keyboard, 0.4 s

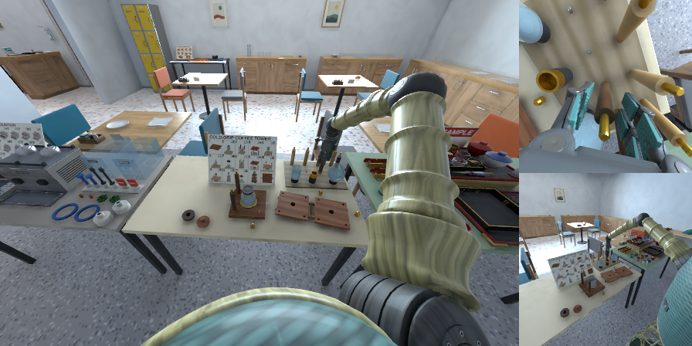R 405 649 877, 0 100 1, 70 -1 72, 50. Base. Head -27 41. Camera 772, 0 66 76, 100 0 0

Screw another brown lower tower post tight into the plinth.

> d4 f1 w2
